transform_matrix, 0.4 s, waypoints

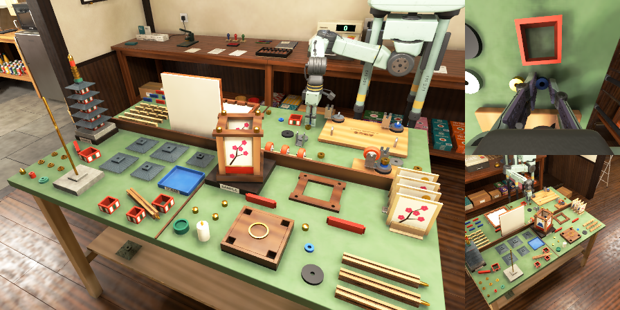R 609 -311 19, 0 0 -100, -100 -1 0, 22. Base. Camera 1796 -100 642, -74 -38 -56, -43 90 -5
matrix: 0.007 -1.000 0.002 0.609 -1.000 -0.007 0.002 -0.311 -0.002 -0.002 -1.000 0.019; gripper: 0.022
base: 0.000 0.000 0.000

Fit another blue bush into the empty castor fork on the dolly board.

matrix: -0.007 -1.000 -0.004 0.609 -1.000 0.007 0.002 -0.311 -0.002 0.004 -1.000 0.034; gripper: 0.014
